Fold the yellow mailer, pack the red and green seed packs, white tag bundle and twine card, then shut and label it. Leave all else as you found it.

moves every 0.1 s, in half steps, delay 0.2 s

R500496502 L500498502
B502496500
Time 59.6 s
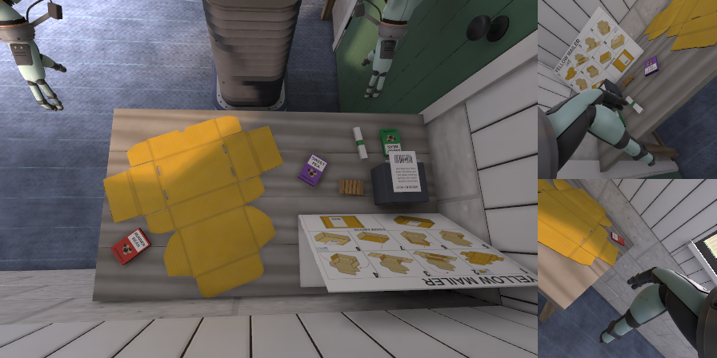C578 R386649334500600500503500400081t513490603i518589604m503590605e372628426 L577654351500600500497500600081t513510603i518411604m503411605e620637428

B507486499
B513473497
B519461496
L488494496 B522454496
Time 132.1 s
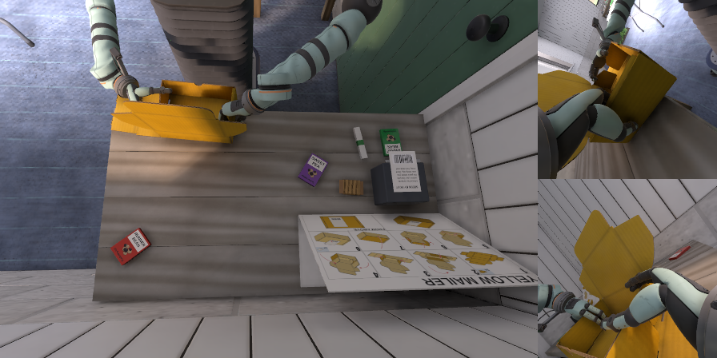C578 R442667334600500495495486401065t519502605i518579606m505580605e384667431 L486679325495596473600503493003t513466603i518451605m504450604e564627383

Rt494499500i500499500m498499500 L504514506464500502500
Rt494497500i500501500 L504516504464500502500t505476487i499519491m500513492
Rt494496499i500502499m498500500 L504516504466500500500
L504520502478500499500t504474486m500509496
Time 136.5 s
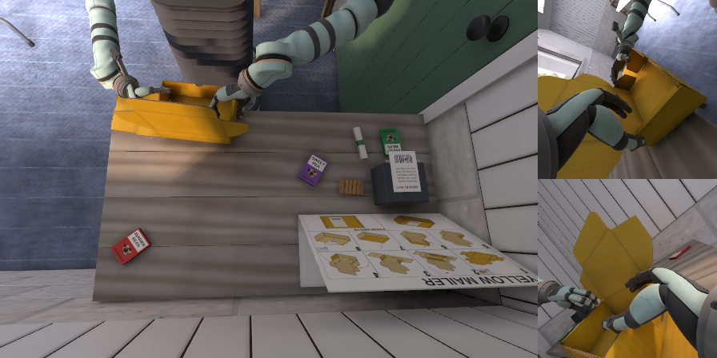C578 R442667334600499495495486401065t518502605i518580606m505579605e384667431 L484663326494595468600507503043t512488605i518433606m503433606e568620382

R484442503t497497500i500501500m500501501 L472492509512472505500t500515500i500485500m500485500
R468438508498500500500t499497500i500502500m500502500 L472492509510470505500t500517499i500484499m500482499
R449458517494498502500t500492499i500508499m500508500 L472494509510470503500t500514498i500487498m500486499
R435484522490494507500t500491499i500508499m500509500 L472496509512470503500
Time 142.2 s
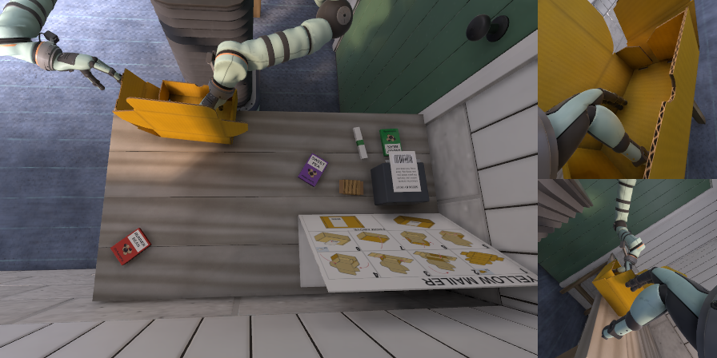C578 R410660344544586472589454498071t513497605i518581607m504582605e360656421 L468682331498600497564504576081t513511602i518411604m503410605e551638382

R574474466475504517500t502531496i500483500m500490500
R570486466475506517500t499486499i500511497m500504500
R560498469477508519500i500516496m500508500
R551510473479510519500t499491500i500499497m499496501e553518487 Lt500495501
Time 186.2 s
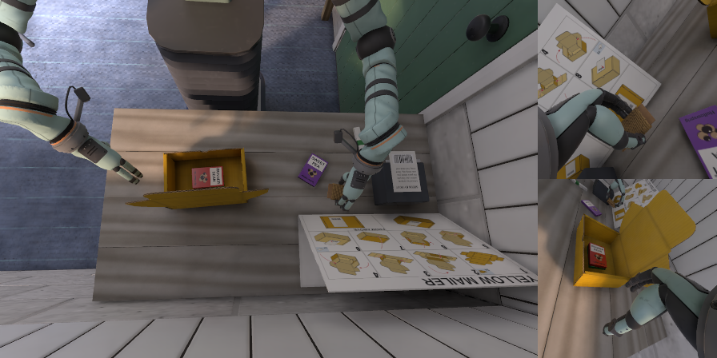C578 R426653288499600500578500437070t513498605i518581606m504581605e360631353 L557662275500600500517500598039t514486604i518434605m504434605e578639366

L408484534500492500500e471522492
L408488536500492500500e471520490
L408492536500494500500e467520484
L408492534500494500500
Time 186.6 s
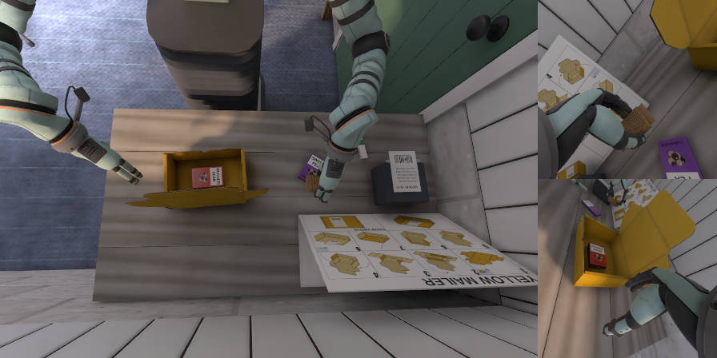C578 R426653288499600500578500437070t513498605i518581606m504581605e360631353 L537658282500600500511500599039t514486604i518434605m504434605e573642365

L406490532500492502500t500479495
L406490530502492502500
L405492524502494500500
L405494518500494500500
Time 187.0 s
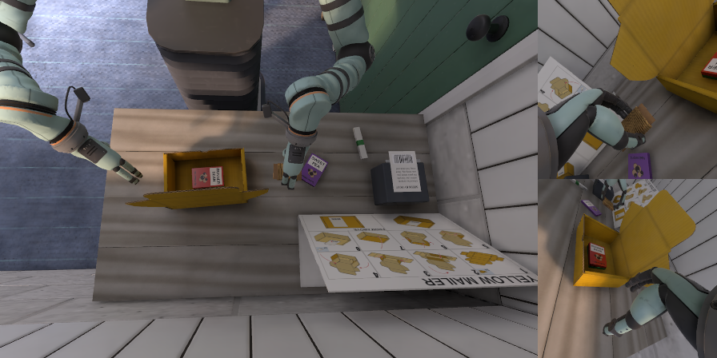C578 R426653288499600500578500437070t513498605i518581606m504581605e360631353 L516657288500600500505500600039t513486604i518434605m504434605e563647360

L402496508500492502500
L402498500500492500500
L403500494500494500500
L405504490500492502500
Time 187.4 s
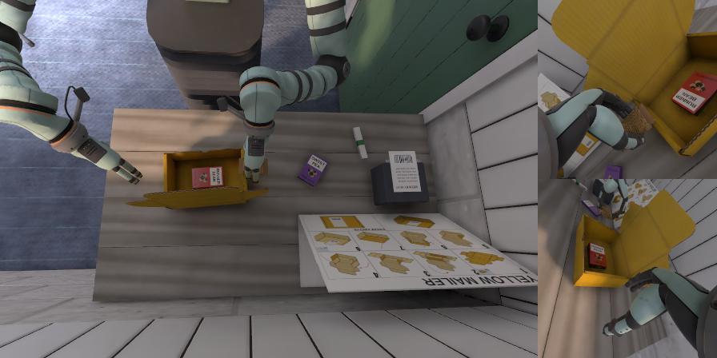C578 R426653288499600500578500437070t513498605i518581606m504581605e360631353 L494657290500600500499500600039t513486604i518434605m504434605e546649352

L407514490500492502500
L415528489500494500500e444484475
L445554493498494500500e479488485
L478576497498492502500e504500502
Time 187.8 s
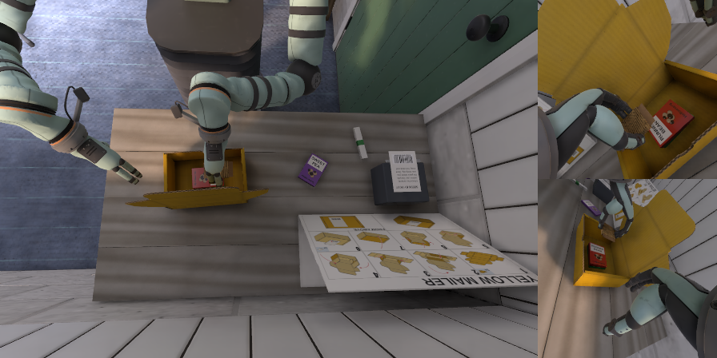C578 R425653288500600500578500437070t513498605i518581606m504581605e360631353 L473661287501600501493499600039t513486604i518434605m504434605e529648347

L496562500
L504536502t501484497i500510498m500507498
L504516502t500495500i500503500m500502500
Lt500501500i500499500m500499500
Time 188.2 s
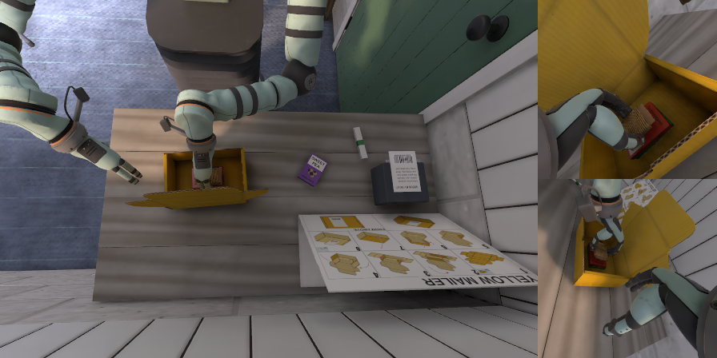C578 R426653288500600500578500437070t513498605i518581606m504581605e360631353 L470674287500600500489500599040t513487604i518434605m504434605e530648348

Lt500501500i500498500
Lt500501500i500498500m500498500
Lt500502500i500498500m500497500
Lt500506500i500495500m500494500
Lt500508500i500492500m500492500
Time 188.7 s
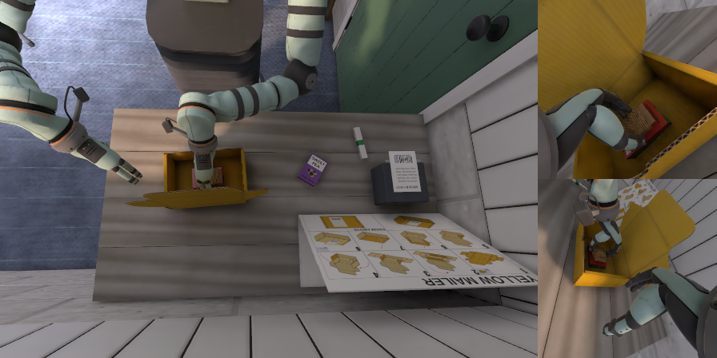C578 R426653288500600500578500437070t513498605i518581606m504581605e360631353 L470675287500600500489500599044t513489605i518432605m504432606e530648348

Li500494500m500495500
Lt500503500
hold
hold
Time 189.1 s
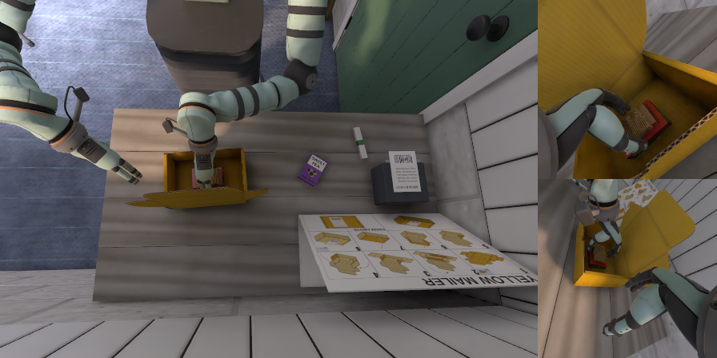C578 R426653288500600500578500437070t513498605i518581606m504581605e360631353 L470675287500600500490500599059t512496605i518425605m504425606e531648348

hold
L504454504500514500500
L514414505500528500500t500497500i500502500m500503500
L545422507500532500500t500495500i500505500m500505500e553478485
L575446511500532500500e584482499
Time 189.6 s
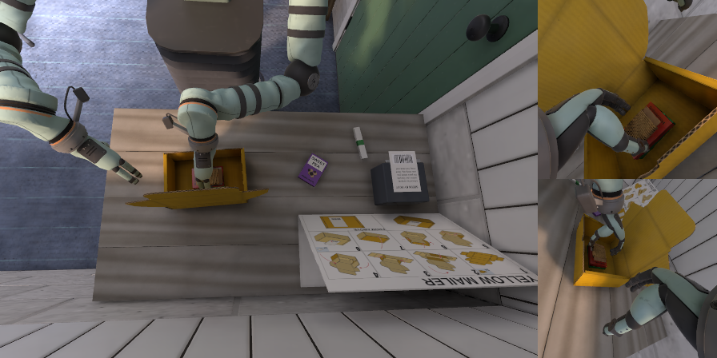C578 R425653288500600500578500437070t513498605i518581606m504581605e360631353 L471666287500600500500500600058t512496605i518425605m504426606e533647346

R504496502500500500500 L593468516500532500500t500496500i500505500m500505500e599486516
L601482516500532500500t500496500i500505500m500504500
L603488514502532500500t501500500i500501500m500501500
L603490512502532500500t500495500i500503500m500502500
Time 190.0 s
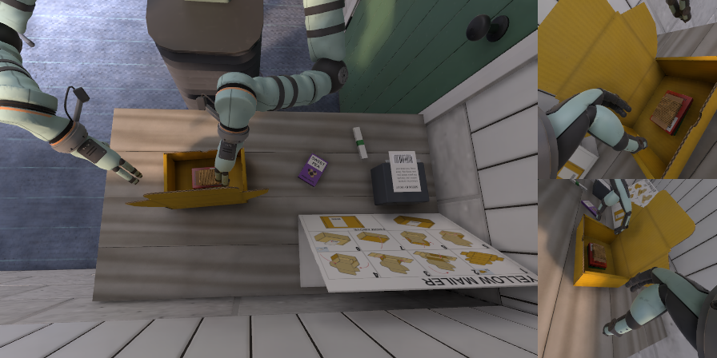C578 R426653288500600500578500437070t513498605i518581606m504581605e360631353 L490658290500600499525501597047t513491605i518431605m504432606e554644349

L603494510500532500500t500499500i500501500
L603498512500532500500t500495500i500504500m500503500
L600500522500532498500t500499500i500501500m500501500e568480560
L596502530502532498500e558482563
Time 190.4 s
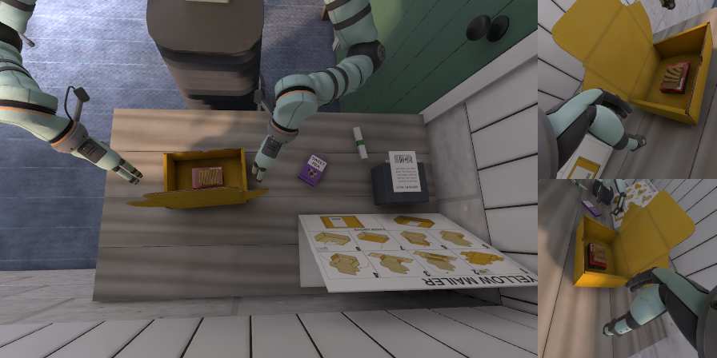C578 R426653288500600500578500437070t513498605i518581606m504581605e360631353 L513657292500600500548501588042t513488605i518434605m504433606e574638361

L594502534502532500500t500501500i500499500e554478563
L595502538500532500500e548476563
L595502538500532500500e540476560
L595502538502532498500e531476550
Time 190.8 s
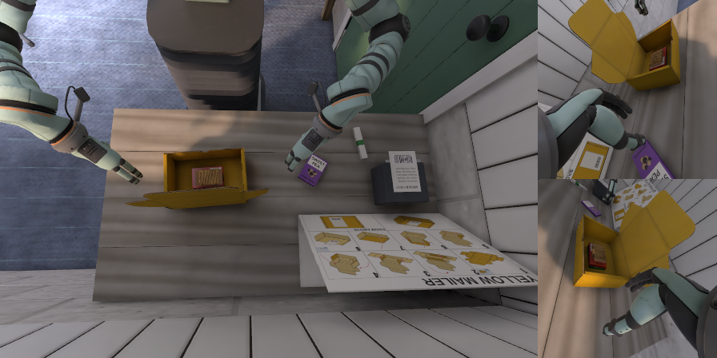C578 R426653288500600500578500437070t513498605i518581606m504581605e360631353 L534658299500600499568501573041t513488605i518434605m504434606e587633376

L595504538502532498500e525478545
R498498502 L595504538502532500500e520480537
L595504538502532500500e518478529
L593504538502532498500e515478521
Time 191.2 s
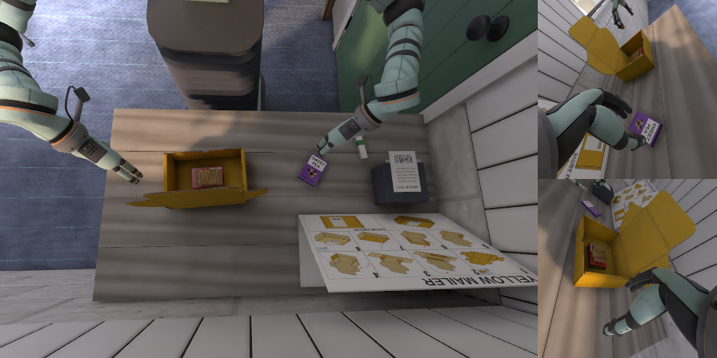C578 R426653288500600500578500437070t513498605i518581606m504581605e360631353 L558659308499600499586501551041t513488605i518434605m504434606e593628387

L593506538502532498500e513478513
L588512537502532498500e508484506
L566534528502532498500
L539554520502528498500
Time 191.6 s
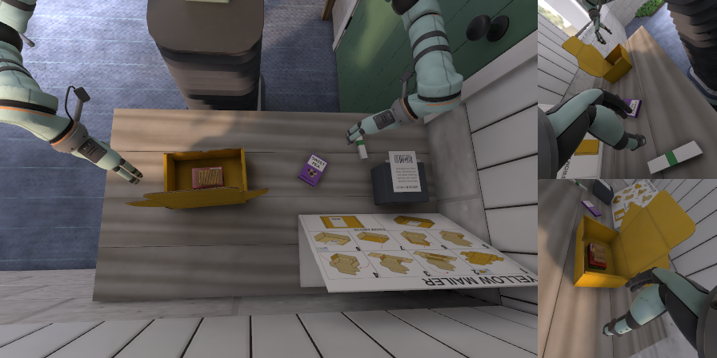C578 R426653288500600500578500437070t513498605i518581606m504581605e360631353 L576660315499600499595501531041t513488605i518434605m504434606e596624392

L521542511502518498500
L508520506502508498500
hold
L498498504
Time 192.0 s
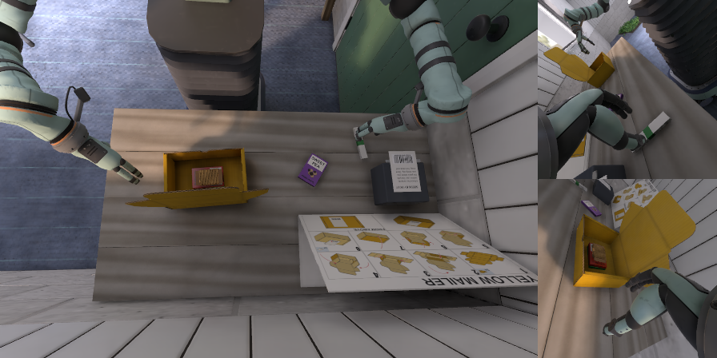C578 R426653288500600500578500437070t513498605i518581606m504581605e360631353 L582670317499600500599501517041t513488605i518434605m504434606e594627390

hold
hold
L500528502500502500500
L502556502500504500500t500497500i500503500m500504500
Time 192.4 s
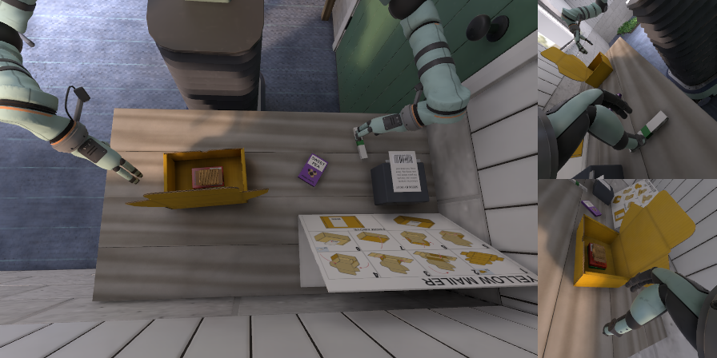C578 R426653288500600500578500437070t513498605i518581606m504581605e360631353 L582670318500600500599500517041t513488605i518434605m504434606e594627390

L502552502i500502500m500502500
L500536504t500491499i500506499m500504499
L498516504t500497500i500503500m500502500
L498502502t500493499i500505499m500504499
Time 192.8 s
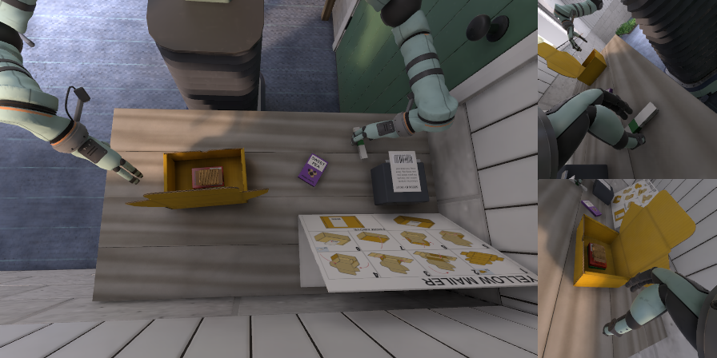C578 R426653288500600500578500437070t513498605i518581606m504581605e360631353 L583681318499600500599501515036t513485605i518437605m504437605e591632389

Lt500501500i500499500m499500500
Lt500499500i500502500m500502500
Lt500497500i500503500m500504500
Li500504500
Lt500496500i500504500m500505500
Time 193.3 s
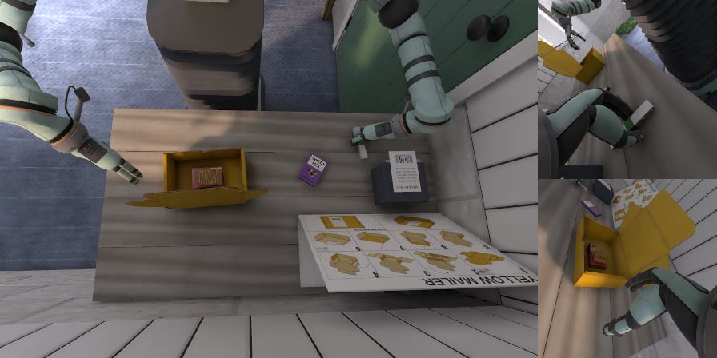C578 R426653288500600500578500437070t513498605i518581606m504581605e360631353 L583682318500600500599500515028t513481604i518441605m503440605e591633389

Lt500497500i500503500m500505500
Lt500497500i500504500
Lt500497500i500504500m500505500
Lt499497500i500504500m500505500
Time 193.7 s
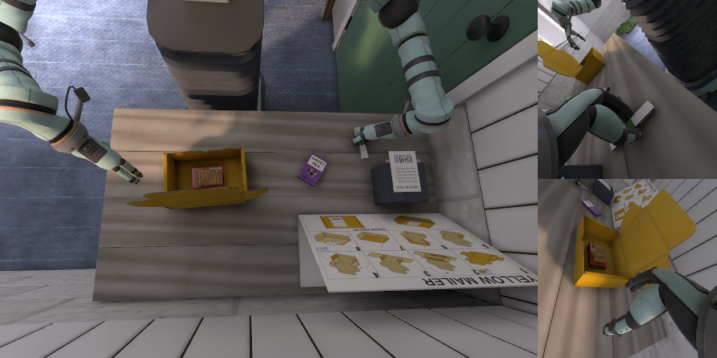C578 R426653288500600500578500437070t513498605i518581606m504581605e360631353 L583682318500600500599500515018t513477604i518445605m503446605e591633389

Lt499501500i500504500m500505500
Lt500499500i499500500m500501500
Lt501491498i500503499m500502499
Lt502482495i500507497m500503498
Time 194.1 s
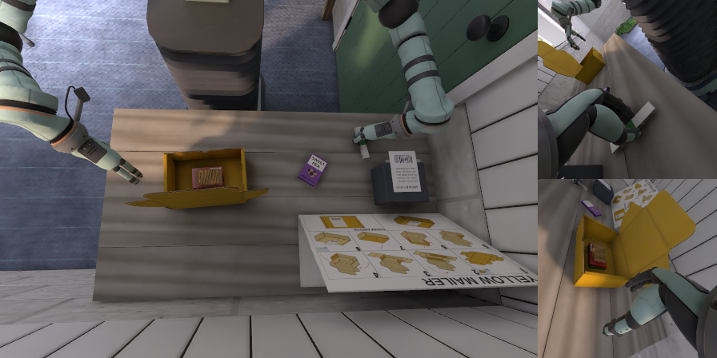C578 R426653288500600500578500437070t513498605i518581606m504581605e360631353 L583682318500600500599500515016t513477605i518448605m503449606e591633389

L498494502t502479493i500512496m500506497
L498480502
L498466502i499513495m501508496
L498450502
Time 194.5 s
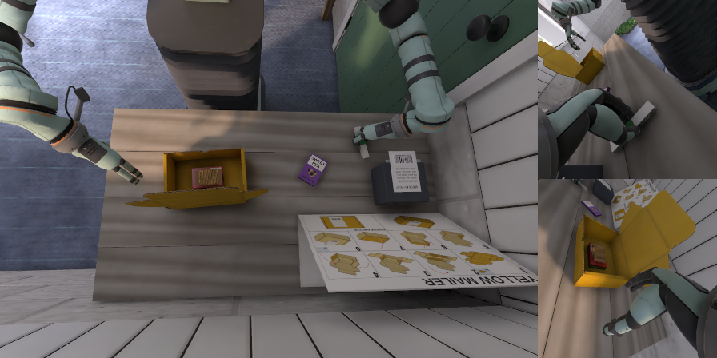C578 R426653288500600500578500437070t513498605i518581606m504581605e360631353 L583680318500600500599500515013t513474604i518448605m503448605e591632389

L500444502m501508497
L500458502
L498478502
hold
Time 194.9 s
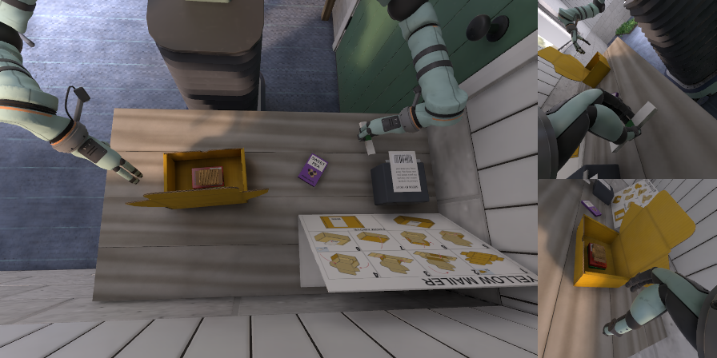C578 R426653288500600500578500437070t513498605i518581606m504581605e360631353 L583670318500600500599500515013t513474604i518449605m504449605e594626390

hold
hold
L482460493500484500500
L459430484500470500500e508484507
L431446478500466500500
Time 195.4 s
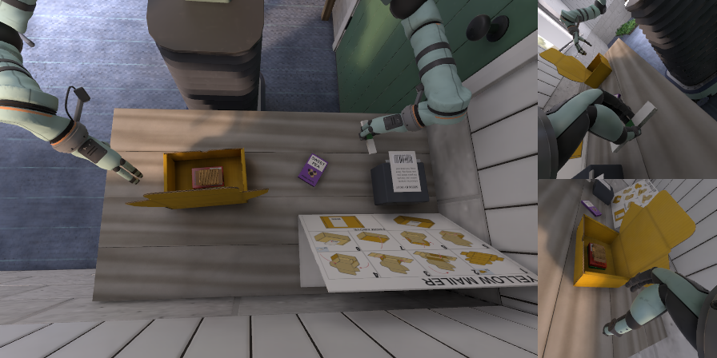C578 R426653288500600500578500437070t513498605i518581606m504581605e360631353 L582669318500600500598500517013t513474604i518449605m504449605e595625391

L408476472500464500500
L398488470498464500500
L396492470498464502500e485526479
L394492470498464502500e480528467
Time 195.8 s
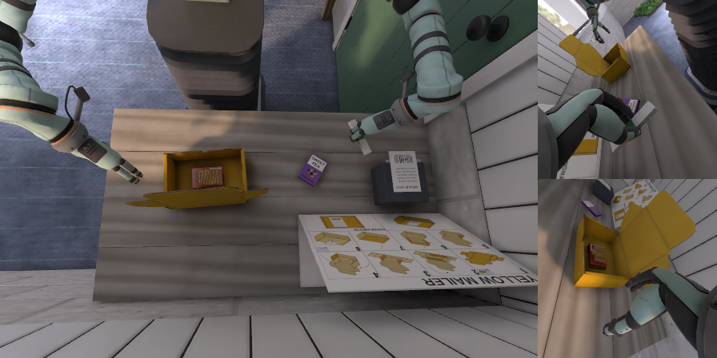C578 R426653288500600500578500437070t513498605i518581606m504581605e360631353 L566660312501600501590499543013t513474604i518449605m504449605e595626390

L394492470498464502500e477524457
L396492470498466502500e473522450
L396492470498466502500e464526440
L396492470498464500500e456528433
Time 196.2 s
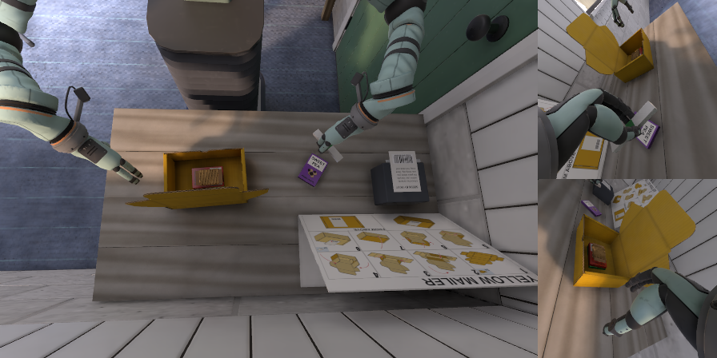C578 R426653288500600500578500437070t513498605i518581606m504581605e360631353 L543659305500600501575499566013t513474604i518449605m504449605e590630381

L396492470498464500500e447528425
L394492470498464500500e437528422
L394492470498464500500t502480493i499512496e425526420
L394492470498464500500e413524423
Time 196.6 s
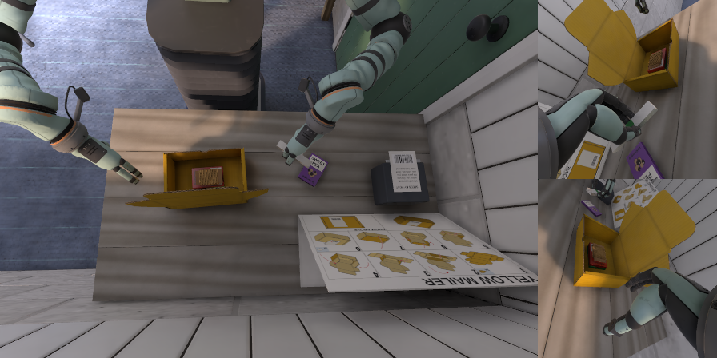C578 R426653288500600500578500437070t513498605i518581606m504581605e360631353 L520658298500600501554499584013t513474604i518449605m504449605e579636365

L396494472498464500500e403522428
L394498476498466500500
L393502481498466500500
L393506483498464500500
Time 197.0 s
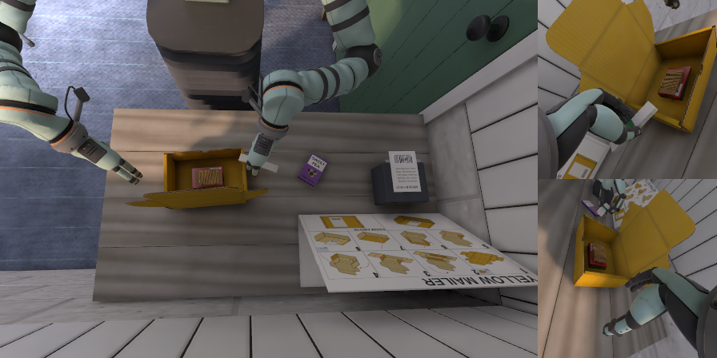C578 R426653288500600500578500437070t513498605i518581606m504581605e360631353 L494657290500600501526499597013t513474604i518449605m504449605e559641349

L399516486500464500500
L423544491500464500500
L454568495498468500500
L480558499498480500500
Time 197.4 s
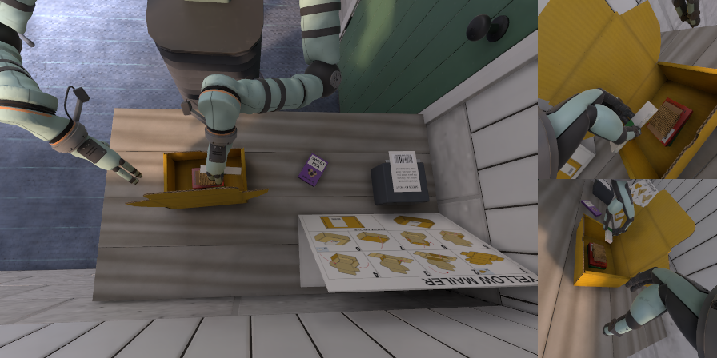C578 R426653288500600500578500437070t513498605i518581606m504581605e360631353 L475661287500600501502499600013t513474604i518449605m504449605e535644343

L496536500t502485495i499509497m500506498
L500516502t501495499i500503499m500502499
Lt500501500i500499500m500499500
Li500499500
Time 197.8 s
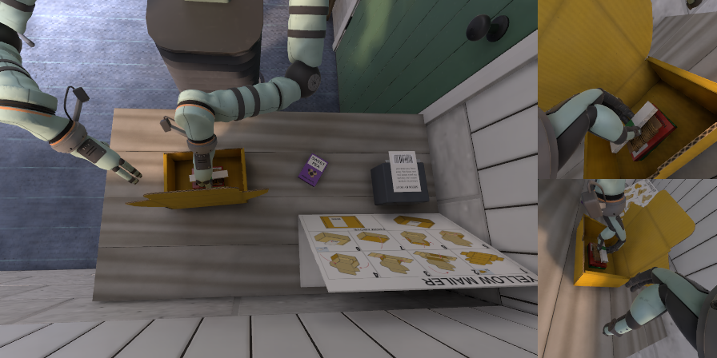C578 R426653288500600500578500437070t513498605i518581606m504581605e360631353 L470672286500600501489499599013t514474604i517448605m504449606e532646345

Lt500502500i500498500m500498500
Lt500502500i500498500m500497500
Lt500505500i500494500m500493500
Lt499507500i500493500m500492500
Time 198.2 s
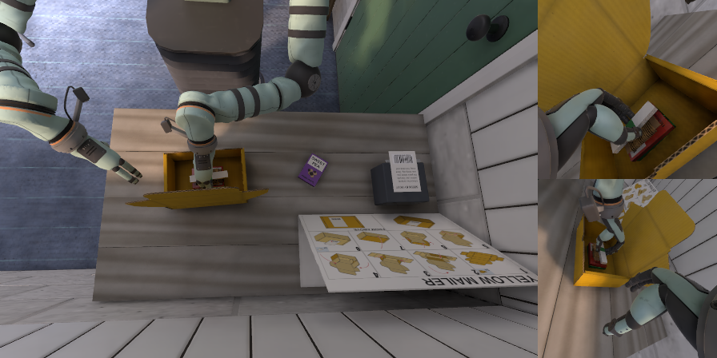C578 R425653288500600500578500437070t513498605i518581606m504581605e360631353 L470672286500600500490500599017t514477605i518446605m504447606e532646345

Lt499505500i500494500
hold
hold
hold
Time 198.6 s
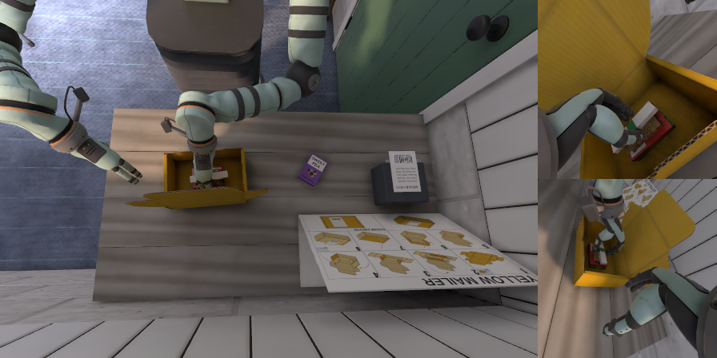C578 R426653288500600500578500437070t513498605i518581606m504581605e360631353 L470672286500600500490500599031t513482605i518439605m504439606e532646345

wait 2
R502488500499500484500t500503500i500497500m500495500 L502498502t500505500i500495500m500495500
R500480496496500470500 L502500504t500510500i500490500m500490500
R498480494494498466500t500503500i500497500m500496500 L500500504t500515500i500485500m500485500
R498480494496498464500i501500500m500499500 Lt500518500i500483500m500483500
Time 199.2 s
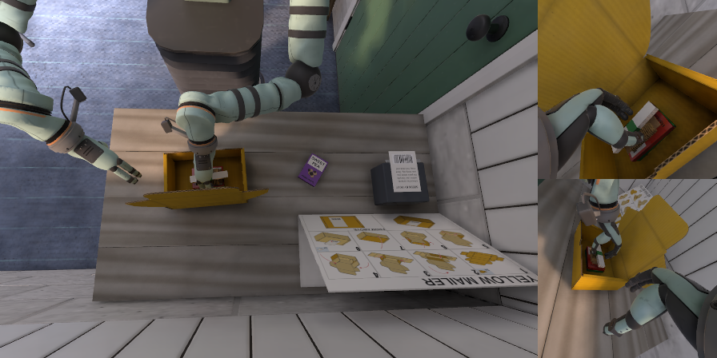C578 R426651287511599499577490437065t513500605i518578606m504578605e360633355 L470673286500600500490499599039t513486605i518435605m504434606e532646345

R500480494496500464500t500508500i500495500m500497500 L500500502t500519499i500483500m500482500
R502482494496500466500t499500500i500501500m500499500 Lt500514498i500488499m500486499
R500482494494500466500t500507500i500495500m500497500 L502500504i500492498
R500482494494500464500t500497500i500501500m500501500e525534517 Li500497499
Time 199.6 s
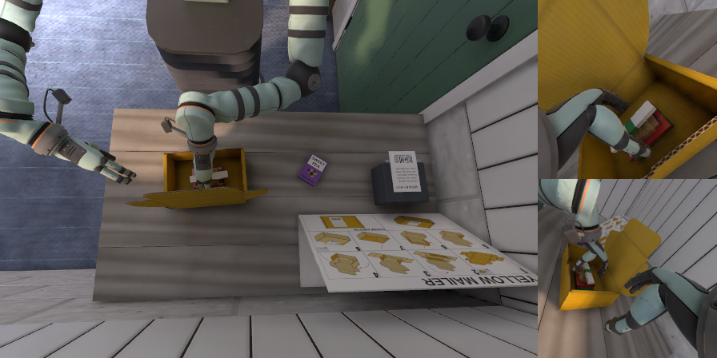C578 R426647285538593496572468439057t513505605i518575606m504575605e360639360 L470673286500600500490499599081t513507604i518414605m504414606e532646345

R502482494496500466500e529534512 L502498502
R502482494496500466500m500502500 L502500502
R500482494496500464500
R500482494494500464500 L502500502
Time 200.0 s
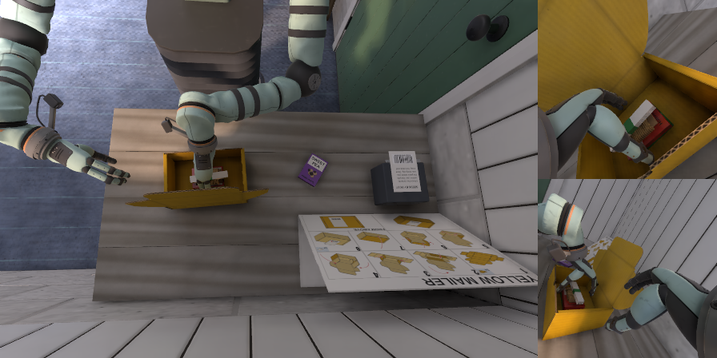C578 R427643283561579493561448440060t513503605i518576606m504576605e365646364 L470674286500600500490500599081t513510603i518411604m504411605e532647346

R502482494494500466500
R502482494496500466500 L502500504
R504484494496500466500
R504484494496500466500 L500502502
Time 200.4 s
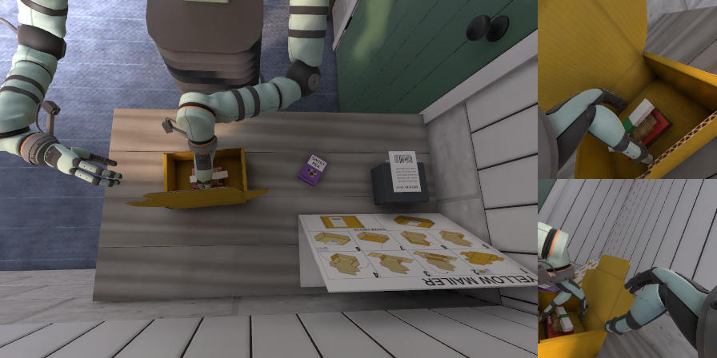C578 R427639281580559490544431443061t513503605i518576606m504576605e372651366 L470674287500600500490500599081t513510603i518411604m504410605e532647346

R502482494496498466500 L500520502
R504482494494498464500 L502538504e508500502
R504484494494500464500 L502534504
R507484490496500468500 L502520502
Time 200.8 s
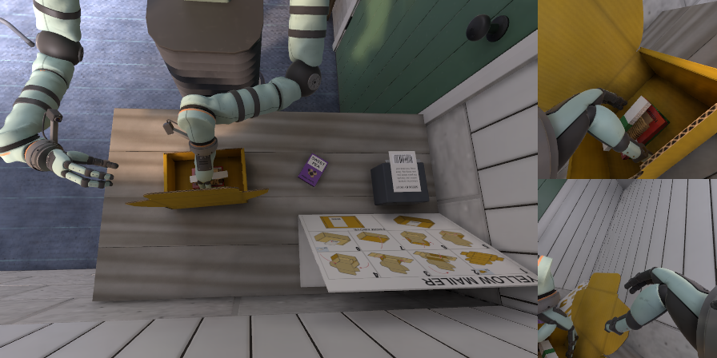C578 R427635279593535490524419446061t513503605i518576606m504576605e381656365 L470680287500600500490500599081t513510603i518411604m504410605e533647346

R524484474497500482500
R541486455500500494500 L502506502500500500500m500500501
R553490451
R557492456
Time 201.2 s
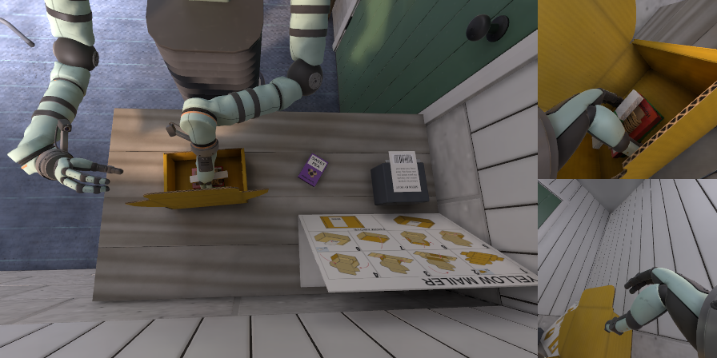C578 R432632273597520489512416448061t513503605i518576606m504576605e389655359 L470682287500600499490501599081t513510603i518411604m504410604e533647347

R564494472
R569496488
R562498500494500502500 Lm500500501
R550498505484500503500
